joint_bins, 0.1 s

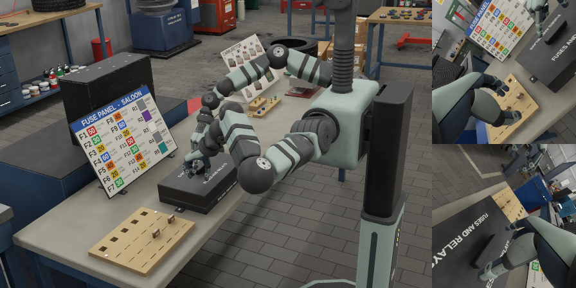R joints 115 -5 49 71 9 -35 -76, 511 134 122, 3 0 -100, -3 100 0, 61, tips 13 -11 103, 13 89 104, 6 36 62, -8 34 55. L joints 167 88 42 138 84 6 -40, 386 347 181, 1 1 -100, -100 -2 -1, 41, tips 13 -12 104, 20 -66 105, 5 -66 105, -8 -34 56. Torso joints 719. Base. Camera -355 1390 920, 48 -75 -44, -86 -51 -6

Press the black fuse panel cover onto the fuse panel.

139 139 129 146 129 130 130 192 128 128 128 128 128 128 128 128 128 128 128 128 128 128 128 128 128 128 128 131 128 128 128 128 128 128 128 128 128 128 128 128 128 128 128 128
